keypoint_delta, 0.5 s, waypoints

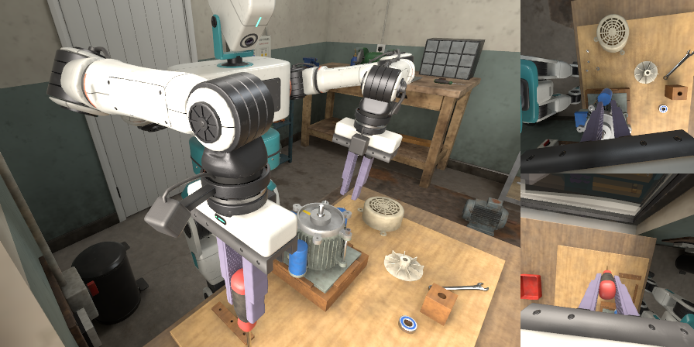R -28 337 254, 0 100 0, -70 0 71, 29. L 208 383 588, -8 99 8, 76 12 -64, 18. Base. Camera 597, -1 49 87, 100 2 0

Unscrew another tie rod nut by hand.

R500499500480501521520501481 L492501450456497494531500519
